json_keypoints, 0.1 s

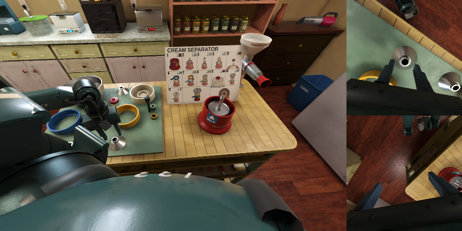R 344 -234 363, 0 0 -100, 0 100 0, 110. L 227 408 77, -3 -6 -100, -82 58 -1, 45. Base. Head 31 48. Camera 97 40 527, 58 34 -74, 51 -86 0
{"right": {"points": [344.4, -234.6, 482.9, 344.5, -299.5, 362.8, 344.4, -169.5, 362.9]}, "left": {"points": [230.5, 414.4, 196.9, 200.3, 426.6, 76.9, 253.4, 388.9, 77.4]}, "base": [0.0, 0.0, 0.000], "head": [0.534, 0.838]}

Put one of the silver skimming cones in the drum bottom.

{"right": {"points": [344.5, -234.6, 482.9, 344.5, -299.5, 362.8, 344.5, -169.5, 362.9]}, "left": {"points": [228.0, 415.9, 196.1, 197.5, 428.4, 76.2, 250.9, 391.0, 76.4]}, "head": [0.533, 0.838]}
